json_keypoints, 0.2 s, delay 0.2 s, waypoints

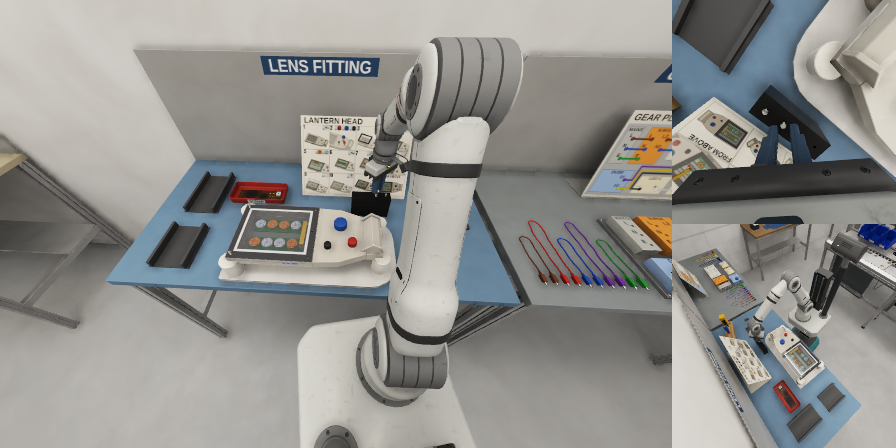R 562 -86 111, 1 1 -100, -56 83 0, 16. Base. Head -8 51. Camera -1 139 641, 62 -9 -78, -14 -99 0
{"arm": {"points": [560.9, -87.0, 230.6, 571.8, -101.3, 110.6, 551.8, -71.5, 110.7]}, "base": [0.0, 0.0, 0.000], "head": [-0.141, 0.890]}

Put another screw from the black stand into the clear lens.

{"arm": {"points": [562.1, -86.6, 211.3, 573.1, -101.4, 91.4, 553.2, -71.6, 91.2]}, "base": [0.5, 0.1, 0.000]}
